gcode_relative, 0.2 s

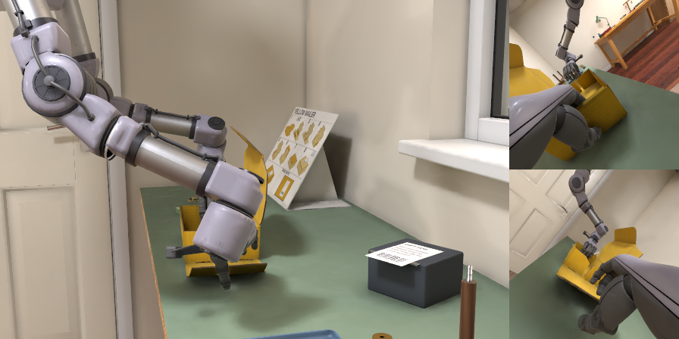R 400 -219 840, 9 51 -85, 7 85 52, 47, tips 15 11 124, 24 82 125, 5 64 117, -14 83 122, -36 83 109. L 368 148 824, 1 -24 -97, 0 97 -24, 3, tips 15 -41 122, 22 -60 125, 5 -59 125, -12 -59 121, -31 -61 109. Base. Camera 367 -1241 1180, 8 98 -16, 100 -9 -1

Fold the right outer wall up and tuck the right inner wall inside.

T1 G91 G1 X-1.8 Y23.0 Z-0.1 A1.2 B0.0 C-0.4 S57.6
T1 M100 (middle) 0.0 1.6 0.0
T2 G91 G1 X0.0 Y0.0 Z0.0 A0.0 B0.0 C0.0 S0.0
T2 M100 (thumb) 1.0 -1.0 -1.8
T2 M100 (middle) 0.0 2.0 -1.5
T2 M100 (ring) 0.1 1.3 -0.7
